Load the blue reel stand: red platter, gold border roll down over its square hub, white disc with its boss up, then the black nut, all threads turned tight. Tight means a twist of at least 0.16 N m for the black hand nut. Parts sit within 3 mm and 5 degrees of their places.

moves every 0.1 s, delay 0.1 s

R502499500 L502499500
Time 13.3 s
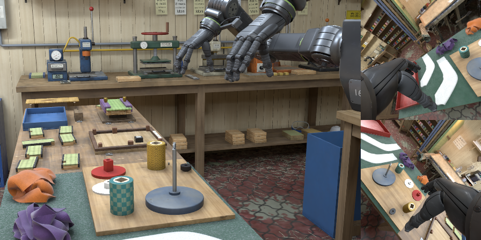C513 R515540574500600500414500449080t513490603i518589604m503590605r489590602l476588586e578528639 L537530470500600500586500551081t513510603i518411604m503410605r489410602l476412586e619475438

hold
Ri501500500r500491501l500498501
Rm501500500r500464495l502480506
R501499499i502500500m502500500r502446473l505455497
Rr502456456l506448473
Rl503467461
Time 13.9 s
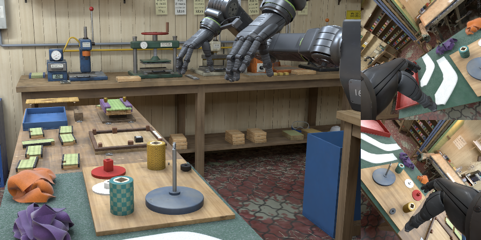C513 R515540574500600500414500449080t513490603i519589604m505590605r490543588l479554589e578528639 L537530470500600500586500551081t513510603i518411604m503410605r489410602l476412586e619475438

Rl502489470
Rl500500486
Rr500501496l501500495
Rl500501497
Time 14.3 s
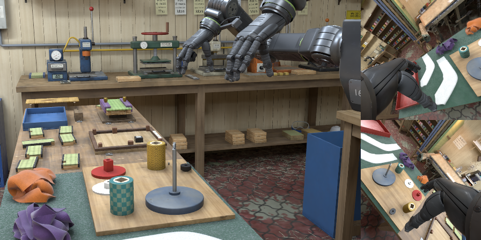C513 R515540574500600500414500449080t513489603i520589604m505590605r491533559l482532552e578528639 L537530470500600500586500551081t513510603i518411604m503410605r489410602l476412586e619475438

R500500501499501500500r500501497l500500499
R498502502498504499500l500500499
R495504504497506498500e499505499
R493507505495509497500e498508498
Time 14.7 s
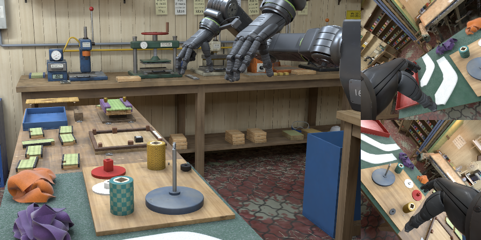C513 R514541575501600499412500452080t513489603i520589604m505590605r491534556l482532550e578528639 L537530470500600500586500551081t513510603i518411604m503410605r489410602l476412586e619475438

R490509506494511496500e499510499 L501500499
R487512506492514496500e497510497
R485515507492516495500e497512497
R483518507491517494500e496515496
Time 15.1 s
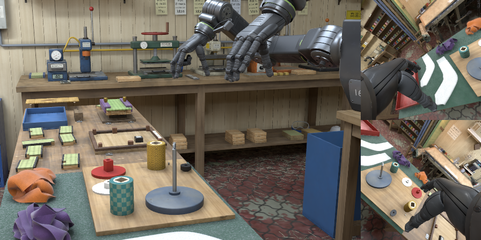C513 R510545577506599490406502465080t513489603i520589604m505590605r491534556l482533550e577533639 L537530470500600500586500551081t513510603i518411604m503410605r489410602l476412586e619475438

R481521506490519493500e495517495
R479525504489520492500e492516493
R478528501489521492500e491518492
R477530498489521492500e489519490
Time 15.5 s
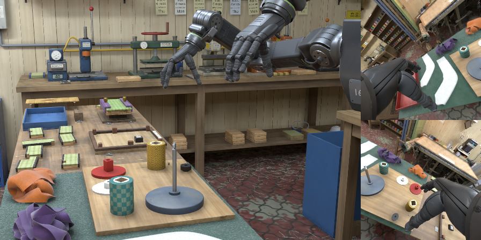C513 R503553578511596475401509488080t513489603i520589604m505590605r491534556l482533550e575538636 L537530470500600500586500551081t513510603i518411604m503410605r489410602l476412586e619475438

R476532494489522492500e486519487
R475534491490522491500e484518485
R475535487491521491500e481518482
R475534483493521492500e479515481
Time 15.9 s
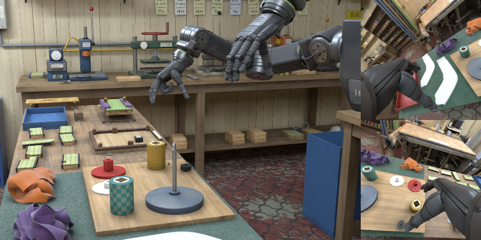C513 R493565576514590459403520513080t513489603i520589604m505590605r491534556l482532550e569545631 L537530470500600500586500551081t513510603i518411604m503410605r489410602l476412586e619475438

R475532479495520494500e477512479
R475529477497519495500e476508478
R475526477498519497500e475504477
R475522477500518498500e476500477 L502499500
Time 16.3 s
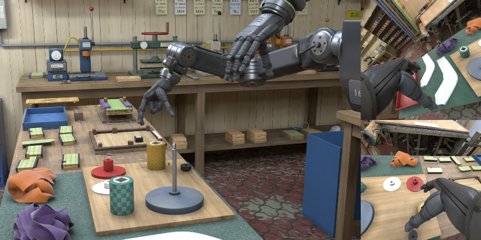C513 R484577568511587451411530534080t513489603i520589604m505590605r491534556l482532550e560548623 L537530470500600500586500551081t513510603i518411604m503410605r489410602l476412586e620475438

R474517479501517500500e475494477
R474511482503516502500e476491477
R474506486504516505500e477489478
R474500490505515507500e479486480
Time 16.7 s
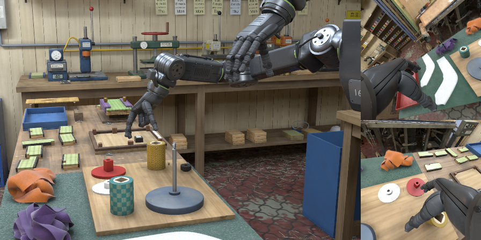C513 R473584561501588452420530553080t513489603i520589604m505590605r491534556l482532550e552545615 L537530470500600500586500551081t513510603i518411604m503410605r489410602l476412586e619475438

R474496495506515508500e481484481
R475491499506514509500e483482483
R476487502506513509500e485482484
R477484505506511510500e487482486
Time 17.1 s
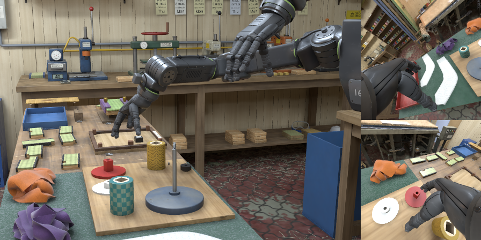C513 R463583560485590459429519568080t513489603i520589604m505590605r491534556l482533550e545539609 L537530470500600500586500551081t513510603i518411604m503410605r489410602l476412586e619475438

R479483507505510510500e489483488
R481483509505509509500e492485490
R485483509504508508500e494487492
R488485508503507507500e495489493
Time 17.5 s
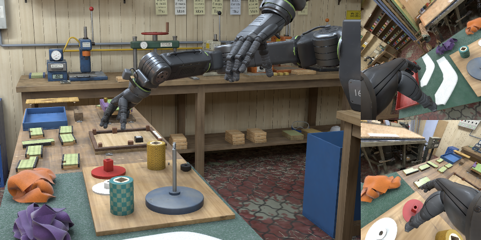C513 R454577563470590468437507577080t513489603i520589604m505590605r491534556l482532550e542533606 L537530470500600500586500551081t513510603i518411604m503410605r489410602l476412586e619475438

R491487506502505506500e496489495
R495491504502503504500
R498495502
hold
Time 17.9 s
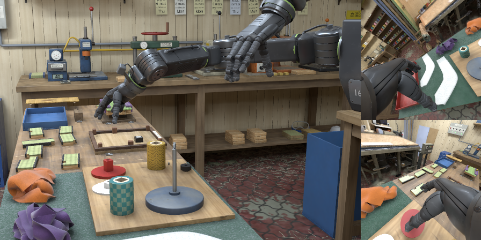C513 R451573565463588472441501581080t513489603i520589604m505590605r491534556l482532550e541530605 L537530470500600500586500551081t513510603i518411604m503410605r489410602l476412586e620475438

hold
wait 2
R502498500
R503497499
hold
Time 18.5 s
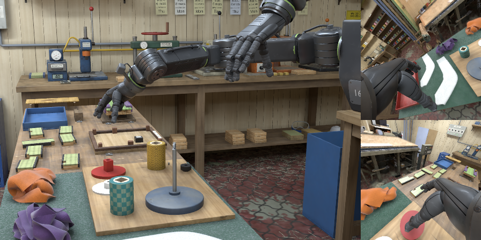C513 R451573565462588472441500581080t513489603i520589604m505590605r491534556l482532550e542530605 L537530470500600500586500551081t513510603i518411604m503410605r489410602l476412586e620475438

R503498499
hold
R502499500
hold
R502501500t500503501i500494501m500497500
R502512500t500509501i500488501m500491500
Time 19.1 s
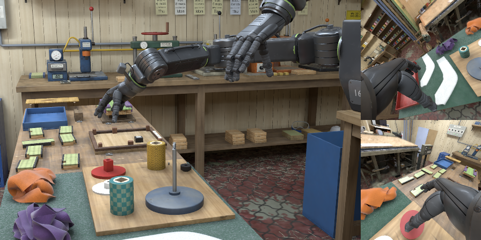C513 R451573565462588472441500581080t513490603i520587605m505589605r491534556l482532550e542530605 L537530470500600500586500551081t513510603i518411604m503410605r489410602l476412586e620475438

R502525500t500512501i500486501m500488500
R502540501t500512500i500488500m500488500
R502548501500501501500t500511500i500489500m500488500
R502545501t500512500i500491500m500488500
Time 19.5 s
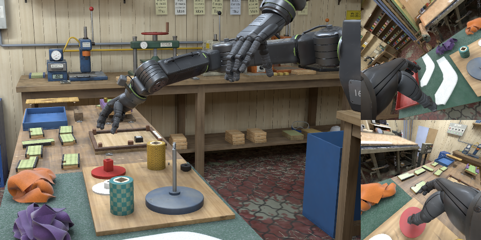C513 R451586566462588473441500581056t513504604i520571606m505575605r491534556l482533550e542535604 L537530470500600500586500551081t513510603i518411604m503410605r489410602l476412586e620475438

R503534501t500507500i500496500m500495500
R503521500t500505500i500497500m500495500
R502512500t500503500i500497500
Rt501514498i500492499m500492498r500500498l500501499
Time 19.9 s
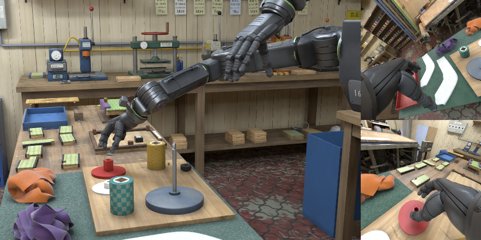C513 R451596566462588473442500581041t513512605i520565606m505567605r491534556l482533550e542539602 L537530470500600500586500551081t513510603i518411604m503410605r489410602l476412586e620475438

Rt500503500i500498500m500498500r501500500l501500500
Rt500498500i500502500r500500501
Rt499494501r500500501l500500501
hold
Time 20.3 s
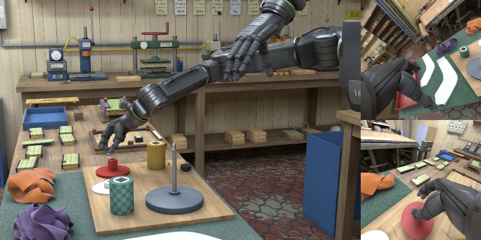C513 R451596566462588473442500581037t513515604i520564605m505564605r492534556l482533550e542539602 L537530470500600500586500551081t513510603i518411604m503410605r489410602l476412586e620475438

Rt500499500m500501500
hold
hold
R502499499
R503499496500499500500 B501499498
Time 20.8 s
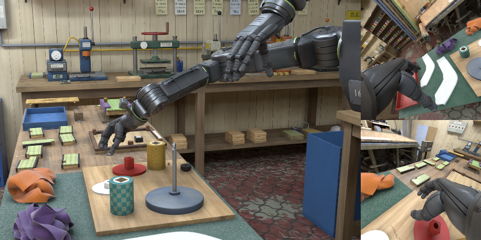C513 R451596566462588473442500581039t513514604i520565605m505565605r492534556l482533550e542539602 L537530470500600500586500551081t513510603i518411604m503410605r489410602l476412586e620475438

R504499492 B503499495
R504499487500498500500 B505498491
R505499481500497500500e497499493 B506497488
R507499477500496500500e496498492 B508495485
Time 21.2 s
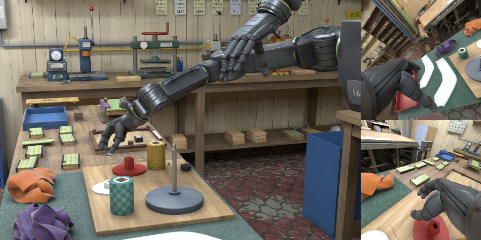C513 R451596566462588473442500581039t513514604i520565605m505565605r492534556l482533550e541539603 L534530472500600500587500549081t513510603i518411604m503410605r489410602l476412586e615475439

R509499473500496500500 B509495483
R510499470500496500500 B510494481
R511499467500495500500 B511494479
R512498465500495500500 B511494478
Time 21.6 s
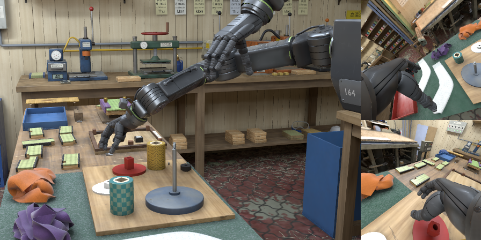C513 R451596567462588473442500582039t513514604i520565605m505565605r492534556l482533550e538539607 L525530479500600500590500544081t513510603i518411604m503410605r489410602l476412586e605475441

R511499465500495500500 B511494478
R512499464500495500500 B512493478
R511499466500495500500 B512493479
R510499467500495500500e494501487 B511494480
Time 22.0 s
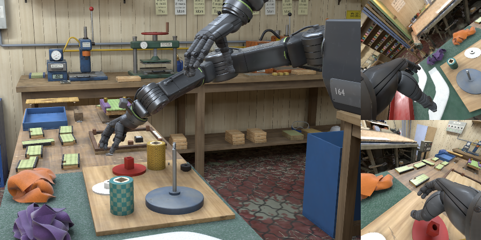C513 R451596567462588473442500582039t513514604i520565605m505565605r492534556l482533550e536541610 L516530488500600500593500538081t513510603i518411604m503410605r489410602l476412586e593475444

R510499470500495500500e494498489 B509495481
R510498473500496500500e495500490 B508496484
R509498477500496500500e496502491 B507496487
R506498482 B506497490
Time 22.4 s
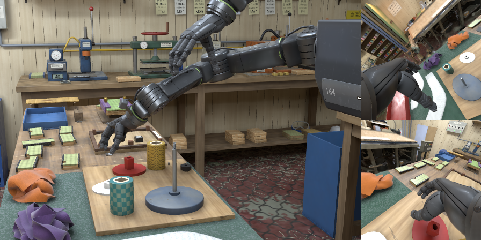C513 R451596567462588473442500582039t513514604i520565605m505565605r492534556l482533550e534541612 L510530494500600500594500533081t513510603i518411604m503410605r489410602l476412586e585475447

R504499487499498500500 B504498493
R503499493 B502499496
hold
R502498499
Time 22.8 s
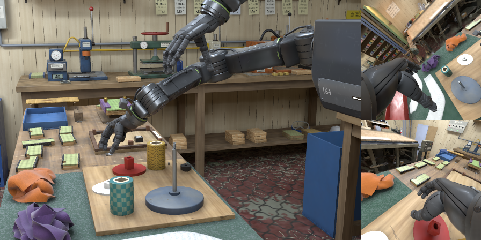C513 R451596566462588472442500581039t513514604i520565605m505565605r492534556l482533550e533541613 L508530496500600500595500532081t513510603i518411604m503410605r489410602l476412586e582475448

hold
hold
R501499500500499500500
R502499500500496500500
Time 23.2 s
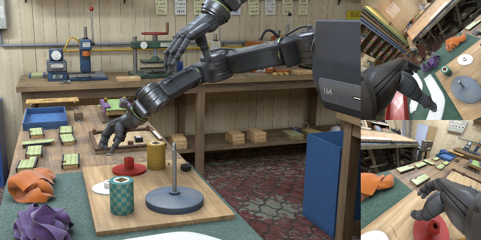C513 R451596566462588472442500581039t513514604i520565605m505565605r492534556l482533550e533541613 L508530496500600500595500532081t513510603i518411604m503410605r489410602l476412586e582475448

R504499501500491500500
R506499502500486500500
R507499502500481500500
R507499503500479500500
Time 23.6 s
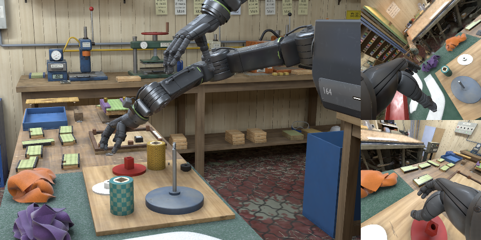C513 R453596567467588467430500571039t513514604i520565605m505565605r492534556l482533550e536540617 L508530496500600500595500532081t513510603i518411604m503410605r489410602l476412586e582475448

R508499503500478501500
R508499503500478501500
R508499502500477500500
R507498502500477500500
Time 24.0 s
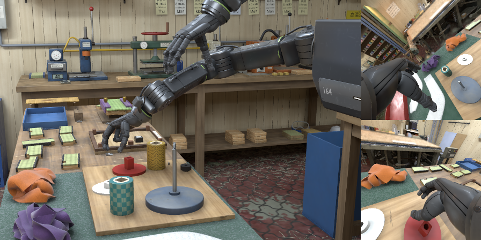C513 R455597567477588459413500549039t513514604i520565605m505565605r492534556l482533550e540539624 L508530496500600500595500532081t513510603i518411604m503410605r489410602l476412586e582475448

R506498502500478500500
R506498503500478500500e506492509
R507499502500478500500e504490507
R508499502500478500500
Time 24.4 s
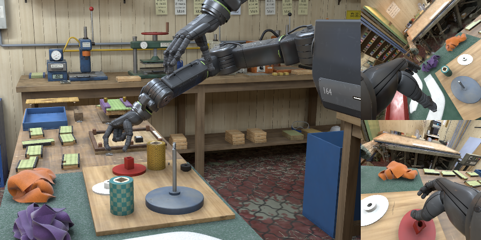C513 R458596568490588454403500523039t513514604i520565605m505565605r492534556l482533550e542536628 L508530496500600500595500532081t513510603i518411604m503410605r489410602l476412586e582475448

R508499502500478500500
R507498503500478500500
R506498502500478500500
R507498501500478500500
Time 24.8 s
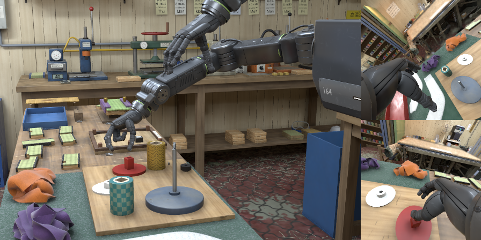C513 R460596569503588453400501496039t513514604i520565605m505565605r492534556l482533550e543534629 L508530496500600500595500532081t513510603i518411604m503410605r489410602l476412586e582475448

R507499501500477500500
R508499501499477501500
R508499500499477501500
R508499500500477500500
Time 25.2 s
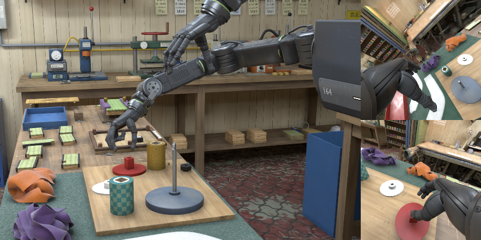C513 R463596570515588455405500468039t513514604i520565605m505565605r492534556l482533550e543537628 L508530496500600500595500532081t513510603i518411604m503410605r489410602l476412586e582475448

R507498500500478500500
R506499500500482500500
R505498500500486501500
R504499500500491501500
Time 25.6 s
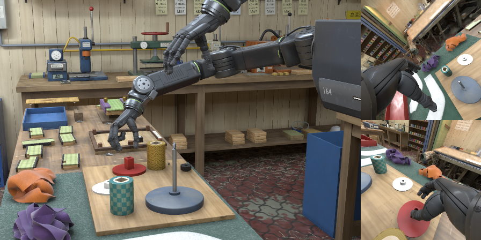C513 R465596570525588460416500446039t513514604i520565605m505565605r492534556l482533550e541540625 L508530496500600500595500532081t513510603i518411604m503410605r489410602l476412586e582475448

R503499500500495500500
hold
hold
hold
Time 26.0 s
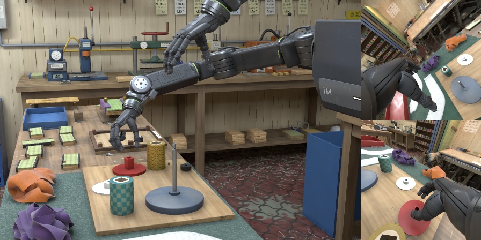C513 R465596570527588461418500443039t513514604i520565605m505565605r492534556l482533550e540541624 L508530496500600500595500532081t513510603i518411604m503410605r489410602l476412586e582475448

R502510501501499500500t500502500i500499500m500499500
R502522501t500508499i500496499m500496499r500500499l501500499
R502527501t500502500i500498500m500498500r500500499l501500500
R502525501500499501500t500504500i500498500m500498500
R502517500t501510498i500495499m500495499r500500498l500500499
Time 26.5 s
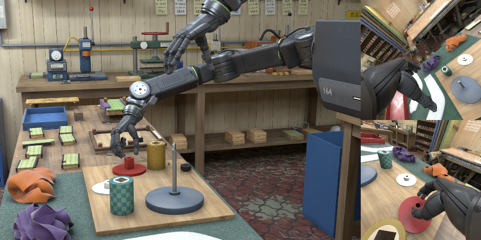C513 R466604571528588462419501442032t513518604i520562605m505563605r492534555l482533550e540545622 L508530496500600500595500532081t513510603i518411604m503410605r489410602l476412586e582475448

R502509499t500504500i500496500m500496500r500500501l500500501
R501504499t500503500i500496500m500496500r500500501l500500501
R501501499t499500501i500497501m500497501l500500501
Rt500502500i500496500m500496500
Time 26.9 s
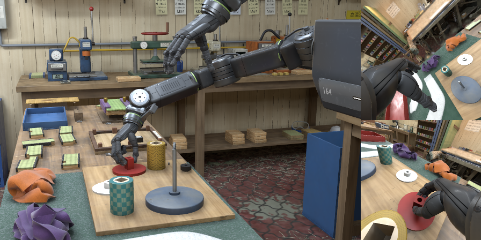C513 R466608571527588462419500441022t513523604i520558605m505558605r492534556l482533550e540547620 L508530496500600500595500532081t513510603i518411604m503410605r489410602l476412586e582475448

Rt500503500i500496500m500495500
Rt500501500i500499500m500495500
Rt500507498i500496499m500497499r500500499l500500499
Rt501516495i499492498m500494497r500500497l500500498
R502498499t502523491i498489496m499490495l501500498
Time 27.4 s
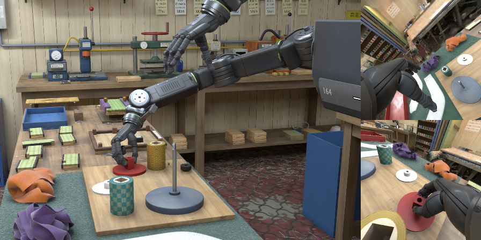C513 R466608571527588462419500441018t513525604i520555605m505555605r492534555l482533550e540547620 L508530496500600500595500532081t513510603i518411604m503410605r489410602l476412586e582475448

R503490497t502522492l501500498e499492502
R505481493t503522492i498488496m499489495r500500498l501500498
R512472482500501500500r500500498
R519466471500502500500r500500498l500500498
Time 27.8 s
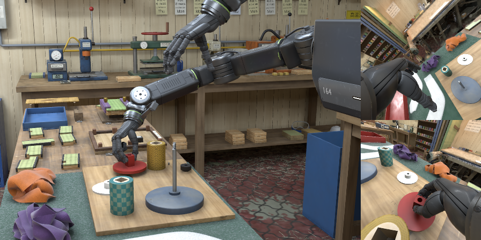C513 R467603569527589462419500442017t512525604i519555605m504555605r492534552l483533547e540543623 L508530496500600500595500532081t513510603i518411604m503410605r489410602l476412586e582475448

R524462463500502500500r500500498l500500498
R525460460500502500500
R525459459r500500498l500500498
R525458460499502499500
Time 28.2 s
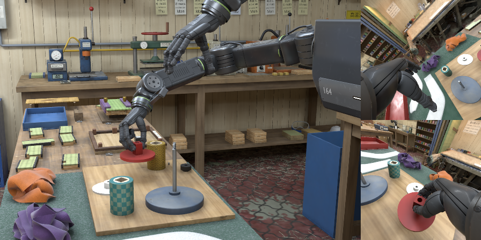C513 R475589555526589462417500444017t513525604i519555605m504554605r492534550l482533545e542535628 L508530496500600500595500532081t513510603i518411604m503410605r489410602l476412586e582475448

R525458460e496481499
R525459460499502500500t502522492r500501499l500501499
R526461458500502500500
R527464457500502500500
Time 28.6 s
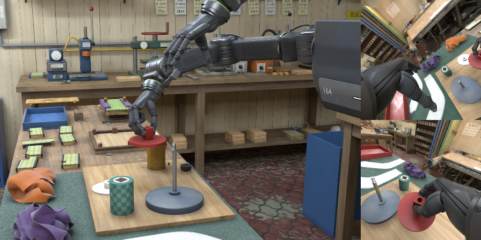C513 R484575540525589461416500446016t512525604i519555605m504554605r492534548l482534544e541529627 L508530496500600500595500532081t513510603i518411604m503410605r489410602l476412586e582475448

R528467455500502500500
R528472453m501490496r499501499l500501499
R528481453500502500500e483489477
R527491455
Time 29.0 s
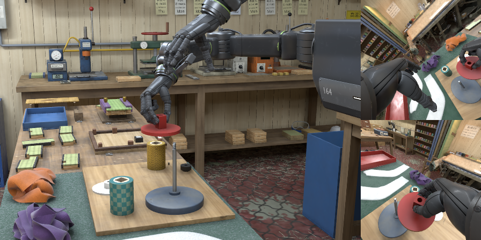C513 R493565524524589461415500448016t512525604i519555605m506555605r491535547l482535543e536525621 L508530496500600500595500532081t513510603i518411604m503410605r489410602l476412586e582475448

R523499465499501499500
R517503475
R510505486
R506505493
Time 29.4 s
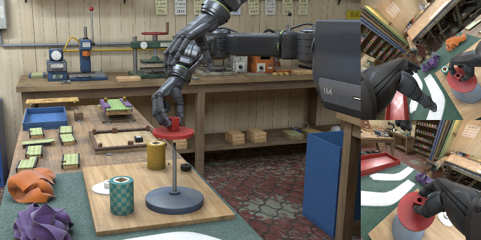C513 R500565513524588460414500449016t512525604i519555605m506555605r491535547l482535543e532524615 L508530496500600500595500532081t513510603i518411604m503410605r489410602l476412586e582475448

R503503497
R502502498
hold
hold
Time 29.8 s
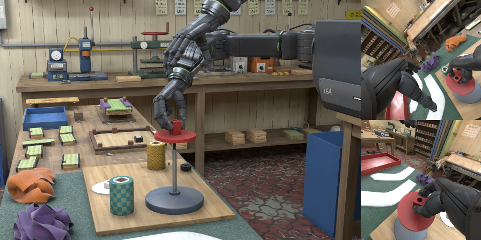C513 R500566513524588460414500449016t512525604i519555605m506555605r491535547l482535543e532525615 L508530496500600500595500532081t513510603i518411604m503410605r489410602l476412586e582475448

R501500500500501501500
hold
hold
hold
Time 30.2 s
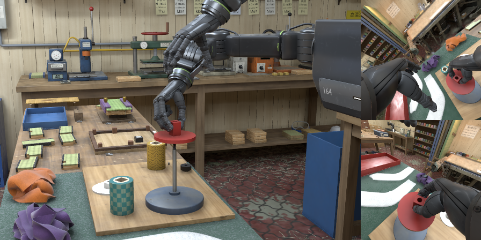C513 R500567513523588459414500450016t512525604i519555605m506555605r491535547l482535543e532525615 L508530496500600500595500532081t513510603i518411604m503410605r489410602l476412586e582475448

R501502499501500499500
R500507499
R500512499500500499500
R500515499
R501516499
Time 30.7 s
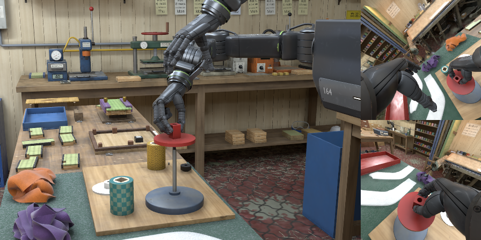C513 R500570512525588460414501450016t512525604i519555605m506555605r491535547l482535543e532527614 L508530496500600500595500532081t513510603i518411604m503410605r489410602l476412586e582475448

R501518500500500500500
R501525500
R501533500
R502540499e499517494
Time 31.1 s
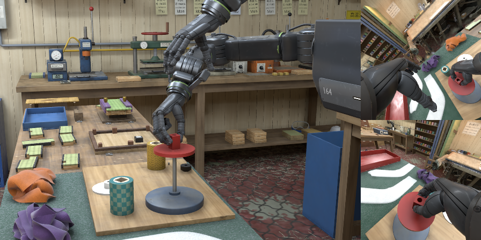C513 R500578512525588460414501449016t512525604i519555605m506555605r491535547l482535543e532531613 L508530496500600500595500532081t513510603i518411604m503410605r489410602l476412586e582475448

R502543499e499518493
R502543499e499518492
R501539500
R501529500t503522491i500489497m499489496r500501499
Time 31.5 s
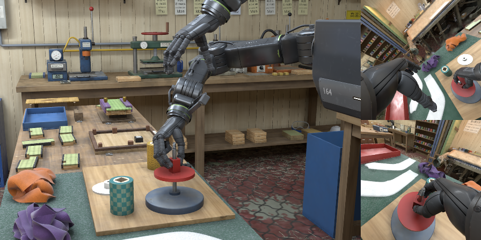C513 R500594512525588460414501449016t512525604i519555605m506555605r491535547l482535543e532538611 L508530496500600500595500532081t513510603i518411604m503410605r489410602l476412586e582475448

R501518500t502517494i500492498m499492497r500501500
Rt501506498i500497499m500497499
Rt500499500i499500500m500500499r500499500
Rt500499500i499501500m500501500
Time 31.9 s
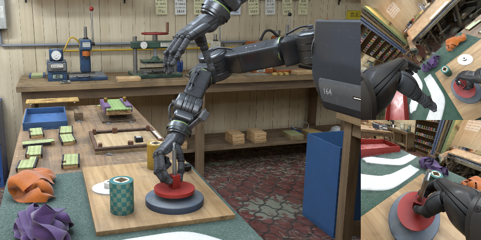C513 R500600512525588460414501449018t512525604i520555605m506555605r491536547l482535543e532540611 L508530496500600500595500532081t513510603i518411604m503410605r489410602l476412586e582475448

Rt500499500i499502500m500502500
Rt500498500i499503500m500502500
Rt500494500i500506500m500505500r500500501l500500501
Rt500494500r500500503l500499503
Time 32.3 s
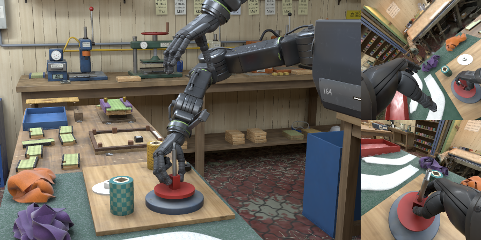C513 R500600512525588460414501449023t512522604i519558605m506558605r491535547l482535543e532540611 L508530496500600500595500532081t513510603i518411604m503410605r489410602l476412586e582475448

Ri501503500r500501504
Rr500499505l501498504
R500494502t501495500i500504500m499505500r500500503l500500503
R498485506t501490500i500510500m499510500r500500503
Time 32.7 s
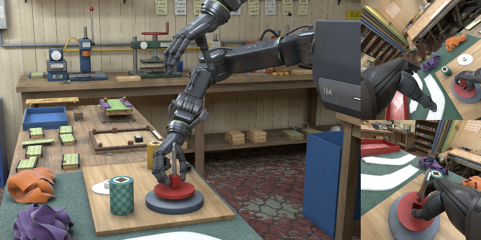C513 R500600512525588460414501449032t512517604i520562605m506562605r491535552l482533547e532540611 L508530496500600500595500532081t513510603i518411604m503410605r489410602l476412586e582475448

R495477514501498501500t500485500i500515500m500515500r500500502l500500502
R492473525503493504500t500485500i500515500m500515500
R490473534504488506500
R490475540505484507500r500499501l501500501
